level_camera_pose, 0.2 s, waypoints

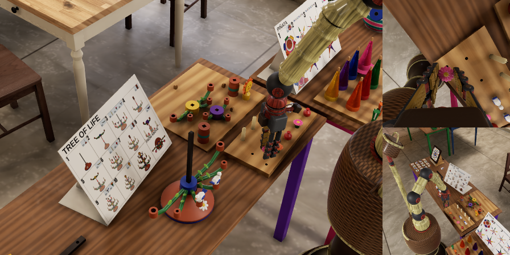R 306 1280 1253, 0 100 0, -36 0 93, 33. Base. Camera 1387, 3 69 72, 100 -4 0
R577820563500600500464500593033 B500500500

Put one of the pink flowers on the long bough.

R568814559500600500486500599026
